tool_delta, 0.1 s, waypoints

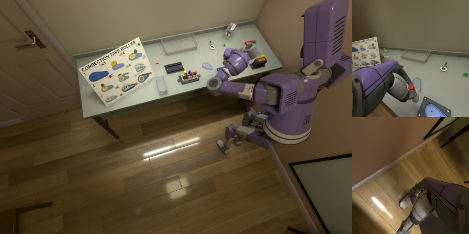R 922 1507 620, -37 86 36, 37 49 -79, 96, tips 15 -12 123, 21 106 124, 4 106 125, -13 107 122. L 422 915 839, 13 95 29, 92 0 -39, 4, tips 15 -33 125, 16 -61 125, 7 -44 69, -10 -40 61. Base. Camera 1917, 5 93 37, 100 -5 0

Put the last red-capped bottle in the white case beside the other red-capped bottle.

R500500500500500500500t500500500m500500500r500500500 L500500500500501500496t500495499i501504499m500500500r500500500 B491499533
